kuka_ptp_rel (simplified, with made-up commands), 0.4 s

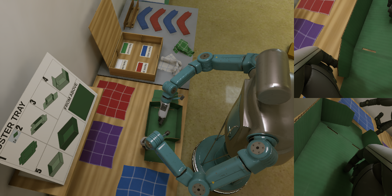R joints 73 18 -80 75 83 -51 -31, 527 16 8, 0 0 -100, 17 98 0, 38, tips 15 11 114, 15 83 115, 6 44 75. L joints 58 34 -39 89 50 -93 10, 546 246 63, -34 14 -93, -86 35 37, 72, tips 15 12 123, 15 -106 124, 6 -44 75. Torso joints 250. Base. Camera 467 628 1256, 13 -50 -85, -97 -25 0

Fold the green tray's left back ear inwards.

R: GRIP(37.0)
L: PTP_REL {A1 -2.37, A2 0.94, A3 0.27, A4 9.16, A5 0.03, A6 -3.67, A7 6.16}
L: GRIP(71.2)
